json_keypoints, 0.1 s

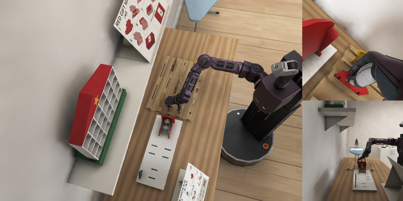R 567 -365 65, 0 0 -100, 65 -76 0, 2, tips 12 32 104, 16 46 106, 3 46 105, -10 58 103, -23 59 92. Base. Camera 953 283 1794, -16 -40 -90, -85 52 -8
{"arm": {"points": [567.3, -365.8, 185.4, 560.1, -357.1, 65.4, 574.1, -373.5, 65.3], "thumb": [12.0, 32.0, 104.3], "index": [16.4, 46.2, 105.8], "middle": [3.1, 46.1, 105.3], "ring": [-10.4, 58.0, 102.6], "little": [-23.3, 59.3, 91.5]}, "base": [0.0, 0.0, 0.000]}

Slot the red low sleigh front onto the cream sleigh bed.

{"arm": {"points": [567.2, -364.9, 209.5, 560.3, -356.5, 89.5, 573.5, -372.1, 89.4], "thumb": [12.6, 45.1, 99.5], "index": [16.4, 39.9, 103.6], "middle": [3.6, 40.7, 102.7], "ring": [-10.4, 58.5, 102.6], "little": [-23.2, 59.8, 91.8]}, "base": [0.1, -0.1, 0.000]}
